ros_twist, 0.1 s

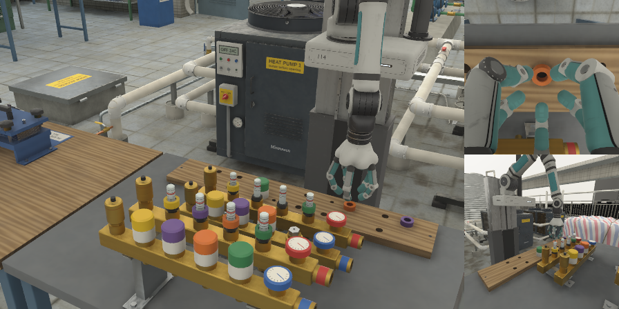R 459 159 75, -1 0 -100, 81 59 -1, 43, tips 0 -30 146, 28 -9 146, 17 24 146, -17 24 146, -29 -9 146. Base. Camera 1520 390 712, -78 -43 -45, -49 87 0

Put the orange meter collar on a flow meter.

twist: {linear: {x: 0.004, y: 0.005, z: -0.092}, angular: {x: 0.00, y: 0.00, z: 0.00}}
gripper: {position: 0.037}
thumb: {thumb_x: 0.000, thumb_y: 0.028, thumb_z: -0.017}
index: {index_x: -0.041, index_y: 0.005, index_z: -0.018}
middle: {middle_x: -0.030, middle_y: -0.039, middle_z: -0.018}
ring: {ring_x: 0.031, ring_y: -0.038, ring_z: -0.018}
little: {little_x: 0.032, little_y: 0.013, little_z: -0.018}
cmd_vel: {linear: {x: 0.000, y: 0.000}, angular: {z: 0.00}}
